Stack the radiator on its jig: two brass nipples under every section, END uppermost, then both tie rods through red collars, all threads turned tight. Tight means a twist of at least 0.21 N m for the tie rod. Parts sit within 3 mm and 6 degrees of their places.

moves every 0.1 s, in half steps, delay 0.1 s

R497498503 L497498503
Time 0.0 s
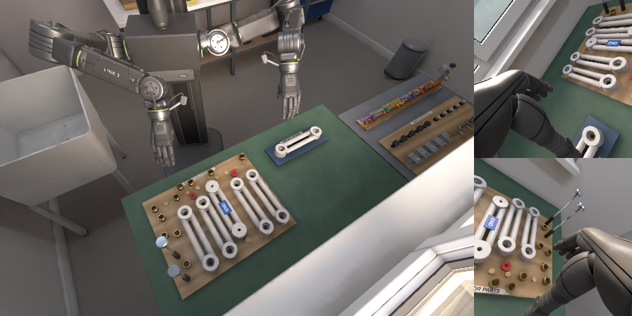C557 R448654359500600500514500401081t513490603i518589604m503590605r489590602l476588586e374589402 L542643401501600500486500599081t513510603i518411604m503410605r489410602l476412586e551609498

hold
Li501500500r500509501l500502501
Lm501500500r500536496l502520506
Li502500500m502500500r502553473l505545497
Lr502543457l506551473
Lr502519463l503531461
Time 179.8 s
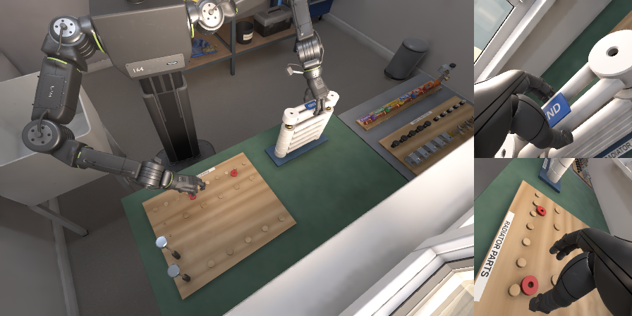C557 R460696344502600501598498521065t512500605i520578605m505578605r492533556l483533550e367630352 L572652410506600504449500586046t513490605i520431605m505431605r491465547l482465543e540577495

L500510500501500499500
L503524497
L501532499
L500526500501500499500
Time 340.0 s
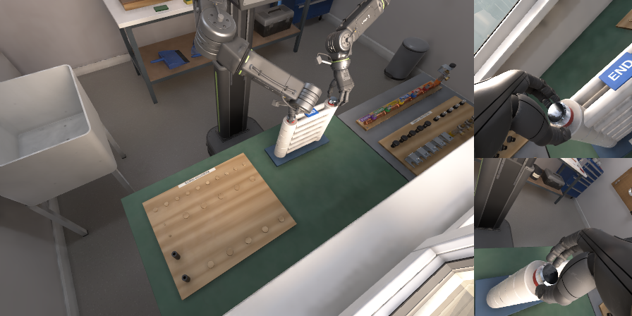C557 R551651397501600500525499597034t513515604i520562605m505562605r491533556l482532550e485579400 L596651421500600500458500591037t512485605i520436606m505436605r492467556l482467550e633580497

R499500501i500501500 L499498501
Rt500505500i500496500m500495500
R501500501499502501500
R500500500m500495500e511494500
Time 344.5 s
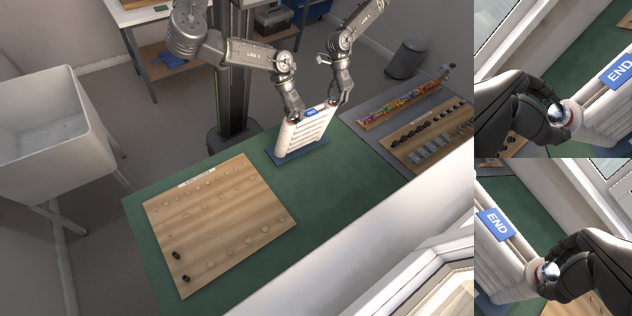C557 R552651397498600501574502433030t513518604i521560606m504560605r492534548l482534544e465578400 L596651421500600500458500591037t512485605i520436606m505436605r492467556l482467550e633580497

R500494500499422496500i499501500r500500504l500499505e514436491
R500496500500444497500m501500500r500499503
R501496501501454499500r500499502
R499498501501456499500r500500502e559430496 Le499502499
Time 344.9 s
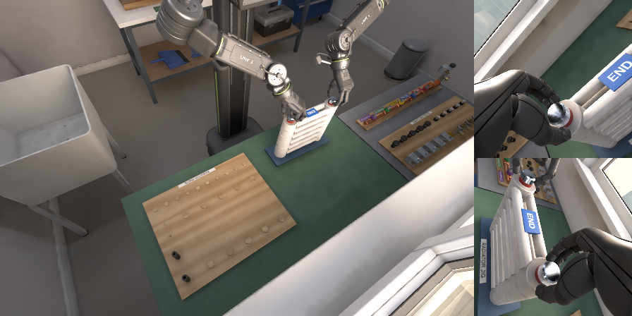C557 R551651397499600500598501481035t513516604i520563606m505563605r492534553l482533548e466567398 L596651420500600500458500591037t512485605i520436606m505436605r492467556l482467550e633580497

R499498499500458500500l500500501e549450498 Le499504499
R500498497497450500500
R501498499497434500500r500500501
R499498504500416500500e473596505
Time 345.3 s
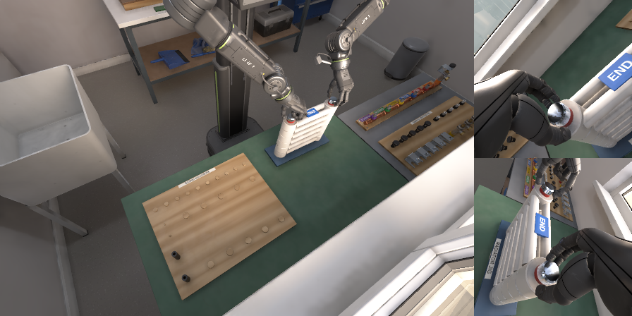C557 R552651396499600500600501507035t513515604i520563606m506563605r492533555l482533550e473559398 L596651421500600500458500591037t512485605i520436606m505436605r492467556l482467550e633581497

R496496504503398497500
R497496506503380497500
R500496506503368497500e578550508
R500498506501362499500e610526509
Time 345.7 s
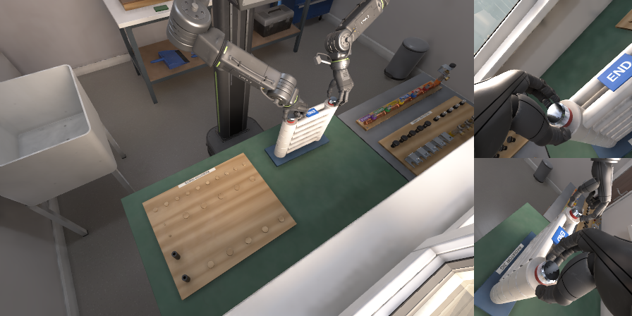C557 R551651396498600499581502558035t513515604i520563606m506563605r492533555l482533550e471574399 L596651420500600500458500591037t512485605i520436606m505436605r492467556l482467550e633581497

R501496504501390499500
R501496504500432500500
R497498503
hold
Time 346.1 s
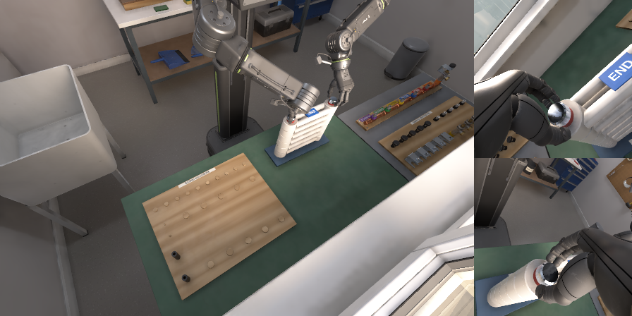C557 R552651397500600500529500596035t513515604i520563606m506563605r492533555l482533550e485577400 L596651420500600500458500591037t512485605i520436606m505436605r492467556l482467550e633581497

hold
hold
Rt500503501i500495500m500496500
R501498501500502500500t500505501i500494500m500495500
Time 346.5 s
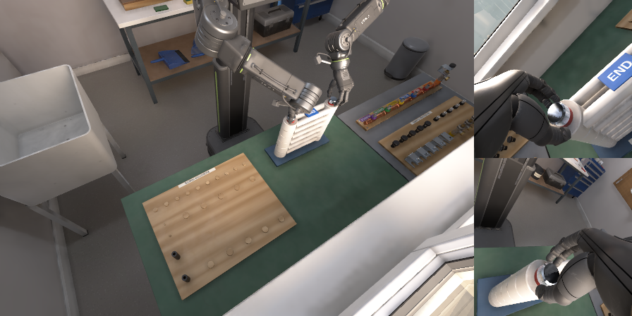C557 R551651397500600500525500597035t513515604i520563606m506563605r492533555l482533550e486577400 L596651421500600500458500591037t512485605i520436606m505436605r492467556l482467550e633581497

R501498501500504500500t500505500i500494500m500495500
Rt500506500i500493500m500495500
R497498503500504500500t500501500i500498500m500494500
R497498503500508500500t500507499i500495499m500497499
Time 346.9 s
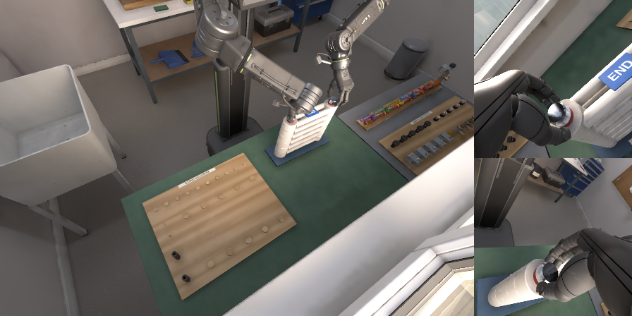C557 R552651397500600500526500596026t513519605i520557606m506558606r492533555l482533550e486577400 L596651421500600500458500591037t512485605i520436606m505436605r492467556l482467550e633581497

R499500501500526500500t501518495i499491497m499493497r500501498l501500499
R497500500500546500500t503527491i498487496m499490495r500500497l501500498e463494495
R497498500500560500500i498487496
R497498503500566500500t504526490i498485495m500488495r500500498l501500498
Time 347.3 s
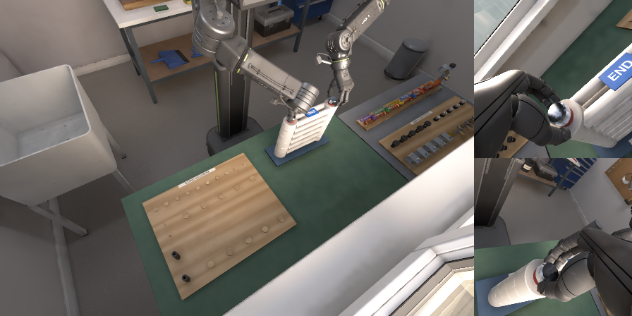C557 R552651397499600500538500592023t512521605i520556606m505556605r492534554l482533549e483577399 L596651421500600500458500591037t512485605i520436606m505436605r492467556l482467550e633581497

R499498501500568500500t505527490i497484495m500487495r500500498l500500498
R499498501500570500500t506529489i497483494m500486494r500500498e453482497
R499498501500570500500r500500498l500500498
R499498501499570499500r500500498
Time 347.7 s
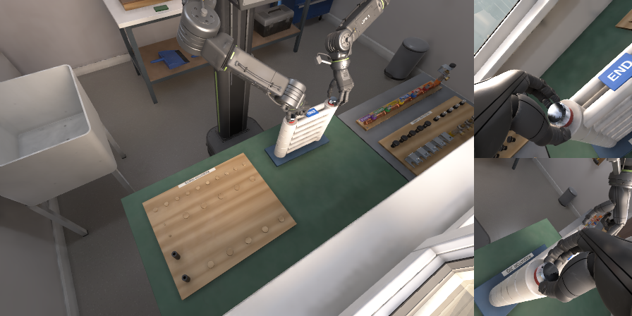C557 R552651397499600500571501571022t511521604i521555606m506557605r492533551l482533546e474575399 L596651421500600500458500591037t512485605i520436606m505436605r492467556l482467550e633581497

R499498501499570499500r500500498l500501498e476462496
R499498501499570499500
R497498500500570500500t509529488r499501499e504438496
R499498499500568500500e528428497
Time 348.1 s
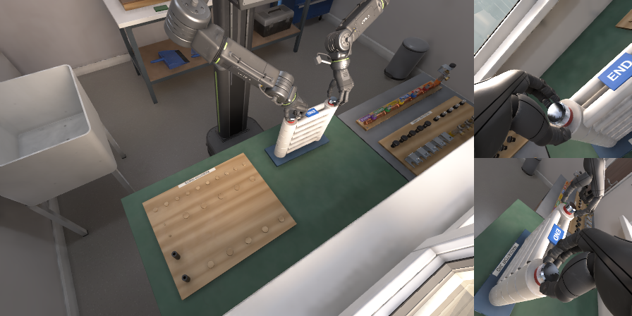C557 R552651397499600500593501536022t509522604i522555606m506557605r492533549l482534544e469568398 L596651421500600500458500591037t512485605i520436606m505436605r492467556l482467550e633581497

R499498501501560499500t511529489m498485494r500501499l500501499e540430499
R499498504501550499500
R499498504501542499500
R497498503500548500500t511529488r499501499
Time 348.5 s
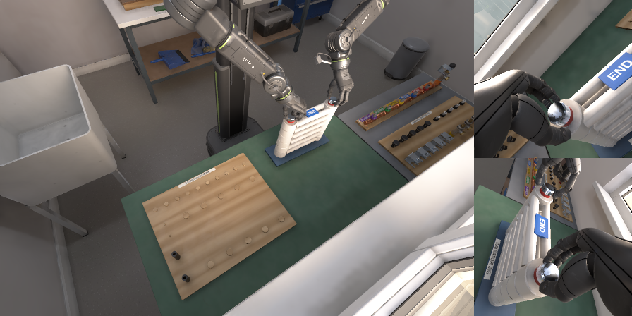C557 R552651397499600500600501501022t510522604i522555606m506557605r492534548l482535543e473558398 L596651421500600500458500591037t512485605i520436606m505436605r492467556l482467550e633581497

R496498501500558500500
R497498500497558500500
R499498504500492500500t515529488i496484494r500501500e513490498
Re524466495
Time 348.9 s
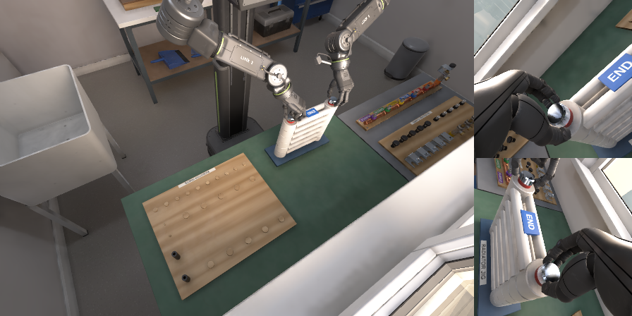C557 R552651397500600501596501473021t507523604i522554605m505558605r491535547l482535543e465569399 L596651420500600500458500591037t512485605i520436606m505436605r492467556l482467550e633581497

Rt518529488m499483493
hold
hold
R499498504500500500500
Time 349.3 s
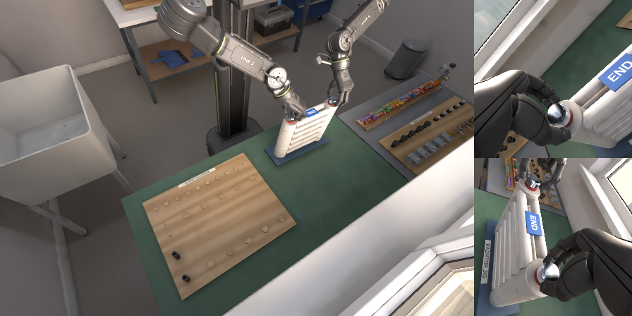C557 R552651397500600501599500485021t510522604i521555606m504557605r491536547l482535543e467565398 L596651420500600500458500591037t512485605i520436606m505436605r492467556l482467550e633581497

hold
Ri496482494m501485494
hold
Rt513526490i496484494m500487495 Lt501499500m500501500
R499498507499502501500t506511498i498493498m499494498 L500492503500508500500
